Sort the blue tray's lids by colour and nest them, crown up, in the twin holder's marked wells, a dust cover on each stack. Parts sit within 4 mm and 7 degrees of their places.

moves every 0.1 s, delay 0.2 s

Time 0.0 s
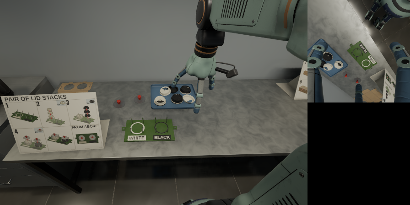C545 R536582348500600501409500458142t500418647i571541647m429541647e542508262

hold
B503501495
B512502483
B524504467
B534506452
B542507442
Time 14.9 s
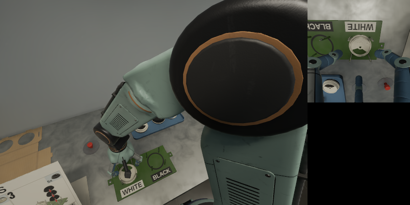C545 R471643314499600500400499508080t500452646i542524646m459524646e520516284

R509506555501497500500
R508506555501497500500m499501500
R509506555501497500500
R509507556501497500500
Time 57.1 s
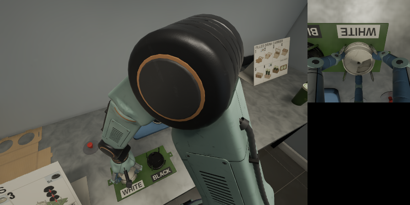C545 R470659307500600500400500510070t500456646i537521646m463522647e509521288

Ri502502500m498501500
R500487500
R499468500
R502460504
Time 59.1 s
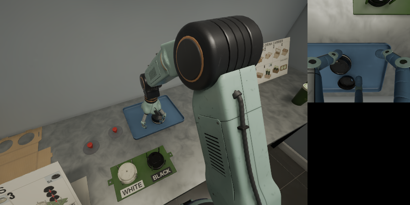C545 R499646372500600499400500509083t500451646i543525646m457525647e525529312

R512517527
R506514514
hold
hold
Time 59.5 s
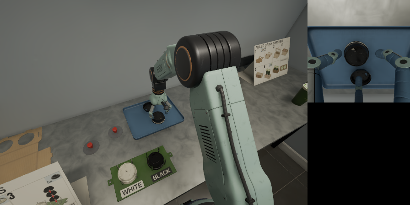C545 R506652387500600499400500509083t500450646i543525646m457525647e526537321

hold
hold
R499508500
R499515500t500501500i499499500m501499500
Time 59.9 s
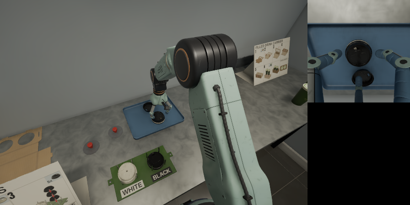C545 R507653387500600500400500509083t500450646i543525646m457525647e526537321

R499517500t500505500i494496500m506497500
R500516500i496497500m504498500
R500512500t500501500i499499500m501499500
R500507500t500505499i494497499m506496499
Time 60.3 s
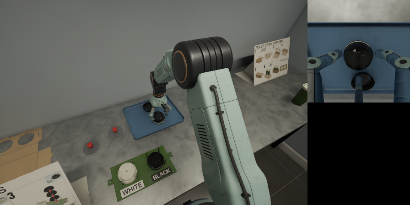C545 R506659387500600500400500509075t500454646i539522646m461523647e525540324

R500503500t500505500i496498500m504497500
Ri496498500m504497500
Rt500500501i499500500m501499500
Rt500503500i495497500m506497499
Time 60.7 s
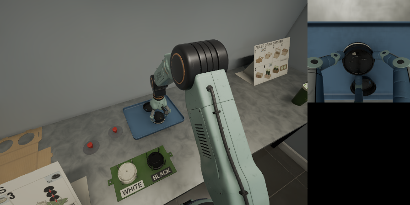C545 R506661388500600500400500509068t500457646i536521646m464521647e525541325

Rt500507499i491494499m510494498
R500499500t500509498i489493498m512493497
R500496500
R500484499
R500473495
R499474480
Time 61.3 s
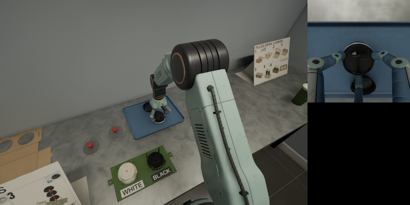C545 R507656387500600500400500510066t500458646i535520646m464520647e525540323

R498482464
R497487455
R496491452
R496492451
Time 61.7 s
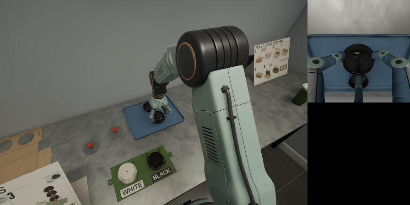C545 R506649374500600500400500510066t500458646i535520646m464520647e526529312

R497493451
R497493450
R497492450
R497492450
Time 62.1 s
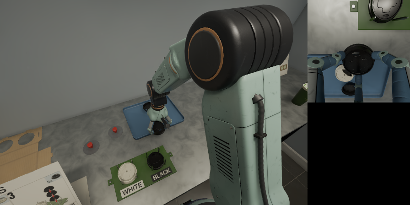C545 R504646349500600501400500510066t500458646i535520646m464520647e528520298

R497493451
R497494452i489495497
R497497456
R497506469
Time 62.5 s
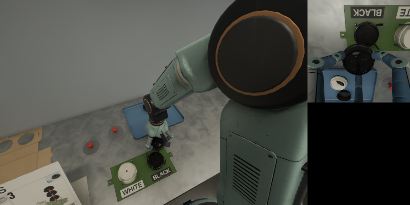C545 R503643331500600501400500510066t500458646i535520646m464520647e532513284

R499516485
R499522496
R499523499
R500524499500500500500
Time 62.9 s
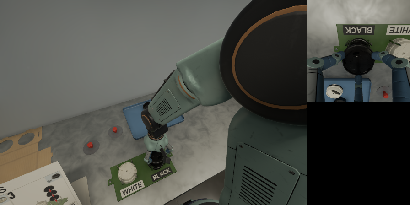C545 R502650322500600500400500510066t500458646i534520646m464520647e530513284

R500522500
R500518500
R500514500t500506499i492496498m509496498
R500508500t500502500i497499500m503499500
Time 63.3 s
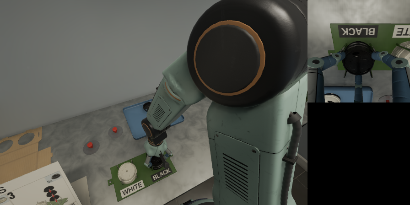C545 R502658322500600500400500509066t500458646i534520646m464520647e525517292

R500504500t500499500i501500500m499500500
Rt500497500i503501500m497501500
Rt500495500i504502500m495503500
Rt500494500i506503500m495504500
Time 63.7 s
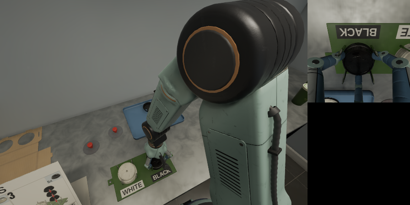C545 R502661322500600500400500510070t500456646i537521646m462521647e523519294

Rt500496500m497503500
R500497500t500499500
R500480500
R500462502
